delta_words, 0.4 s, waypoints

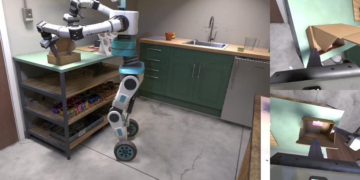R -532 225 1714, -35 92 19, -48 0 -88, 0. L -594 373 1594, 11 87 48, 49 -47 73, 0. Base. Camera 1307, 2 37 93, 100 -5 0

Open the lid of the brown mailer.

R left 70 up 20 away 40 tipaway 2 tipleft 3 L down 7 tipnear 1 B500500500
